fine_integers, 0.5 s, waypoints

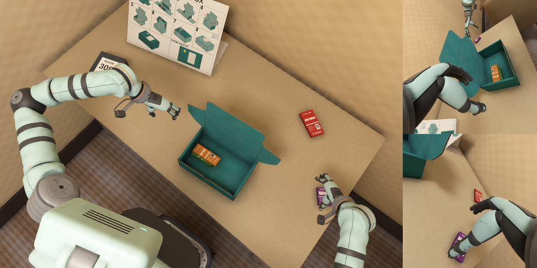R 555 -348 112, -1 11 -99, 84 54 5, 81, tips 12 -11 103, 17 89 104, 4 90 105. L 440 200 260, 0 0 -100, -49 87 0, 53, tips 12 -6 105, 18 -72 106, 3 -73 106. Base. Camera 175 -142 1144, 30 22 -93, 57 -82 -1
55477,-34787,11216,-14761,-26982,-1421,8060,1240,-1062,10315,1744,8901,10424,359,8974,10503,43985,20010,26016,8002,-30355,9,5344,1224,-649,10470,1783,-7246,10561,345,-7259,10557,0,0,0

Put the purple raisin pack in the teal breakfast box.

58960,-38965,7227,-15087,-27519,9,8060,1242,-1014,10338,1745,8857,10433,354,8937,10568,44049,20038,25959,7997,-30349,17,5356,1226,-657,10470,1784,-7256,10562,346,-7269,10560,-1,6,2
